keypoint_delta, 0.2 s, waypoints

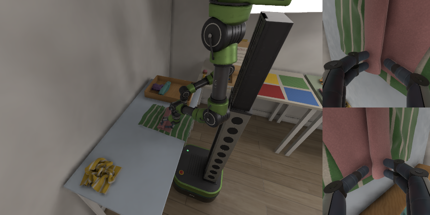R 97 925 1024, -60 77 23, -72 -64 27, 26, tips 0 -22 146, 12 21 146, -12 21 147. L 24 925 844, -60 77 23, 72 64 -27, 26, tips 0 22 145, 12 -21 146, -12 -21 146. Base. Camera 1760, 0 66 75, 100 0 0

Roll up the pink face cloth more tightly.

R484487506537517485535537485t500500500i500500500m500500500 L485487506545522483528532490t500500500i500500500m500499500
